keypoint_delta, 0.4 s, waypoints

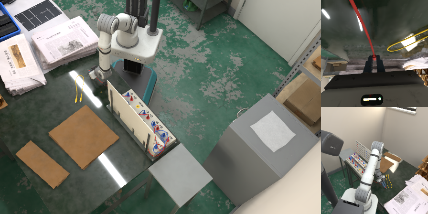R -297 1837 1291, -51 70 50, -70 0 -72, 11. Base. Camera 1888, 9 87 49, 99 -10 0

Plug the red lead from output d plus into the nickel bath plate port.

R561399451560540472568540496 B500500500
